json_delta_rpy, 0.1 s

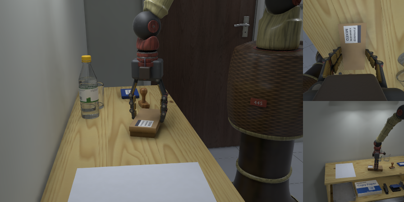R 582 -235 41, 0 1 -100, 44 -90 -1, 80. Camera 1273 296 371, -76 -57 -31, -60 80 0

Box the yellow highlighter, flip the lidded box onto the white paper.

{"arm": {"position": {"x": -6.7, "y": 7.9, "z": 0.3}, "rotation": {"roll": 0.1, "pitch": 0.0, "yaw": -5.5}, "grip": 0.58}}
